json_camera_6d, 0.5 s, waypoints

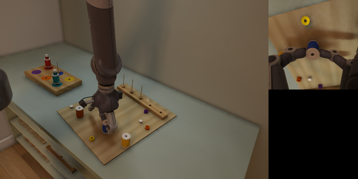R -117 146 797, -8 84 54, -46 -51 73, 28, tips 0 -28 157, 30 118 163, 0 23 159, -30 117 163. Base. Camera 606, 8 -84 -53
{"arm": {"position": [-0.117, 0.146, 0.797], "rotation": [-0.885, 0.187, -0.427, -0.459, -0.508, 0.729], "gripper": 0.028, "thumb": [0.000, -0.028, 0.157], "index": [0.030, 0.118, 0.163], "middle": [0.000, 0.023, 0.159], "ring": [-0.030, 0.117, 0.163]}, "base": [0.000, 0.000, 0.000]}

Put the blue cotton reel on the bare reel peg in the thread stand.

{"arm": {"position": [-0.152, 0.063, 0.805], "rotation": [-0.833, 0.233, -0.501, -0.546, -0.487, 0.682], "gripper": 0.013, "thumb": [0.000, -0.022, 0.155], "index": [0.030, 0.106, 0.171], "middle": [0.000, 0.017, 0.157], "ring": [-0.030, 0.101, 0.173]}, "base": [0.000, 0.000, 0.000]}
